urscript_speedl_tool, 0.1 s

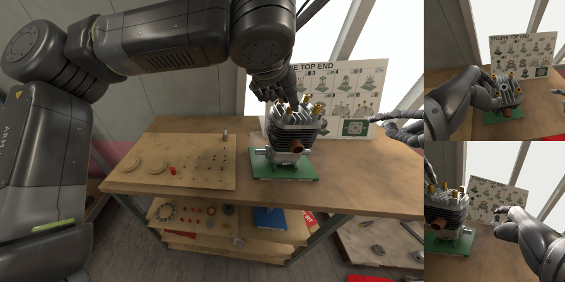R 359 232 232, -32 82 47, 30 -38 87, 0, tips 33 78 94, 29 110 121, 5 40 64, -10 38 59, -22 37 55. L 172 155 316, 57 82 3, 5 0 -100, 15, tips 15 -26 125, 15 -67 125, 6 -43 75, -10 -40 66, -22 -39 60. Base. Head 25 30. Camera 410, -5 64 77, 100 8 0

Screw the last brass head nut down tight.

speedl(in_tool([0.000, 0.000, 0.000, 0.00, 0.00, 0.00]), a=5) # right
rq_move(255) # right
set_thumb([0.000, 0.000, 0.000]) # right
set_index([0.000, 0.000, 0.000]) # right
set_middle([0.000, 0.000, 0.000]) # right
set_ring([0.000, 0.000, 0.000]) # right
set_little([0.000, 0.000, 0.000]) # right
speedl(in_tool([-0.024, 0.001, 0.045, 0.00, 0.00, 0.00]), a=5) # left
rq_move(217) # left
set_thumb([0.000, 0.000, 0.000]) # left
set_index([0.000, 0.000, 0.000]) # left
set_middle([0.000, 0.000, 0.000]) # left
set_ring([0.000, 0.000, 0.000]) # left
set_little([0.000, 0.000, 0.000]) # left
set_base([0.000, 0.000, 0.00])
set_head([0.00, 0.00])
